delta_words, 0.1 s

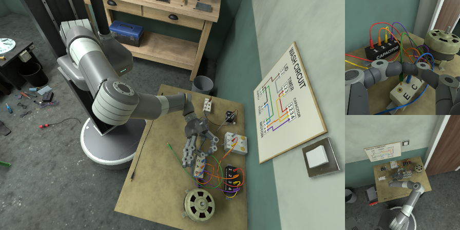R 236 673 229, 43 24 -87, -89 -7 -45, 0, tips 0 -13 157, 30 115 165, 0 7 160, -30 115 165. Base. Camera 760, 9 84 54, 99 -11 0

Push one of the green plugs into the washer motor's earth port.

R right 1 down 14 away 1 tipaway 0 open 1t500503499i500500500m500496498r500500500 B500500500
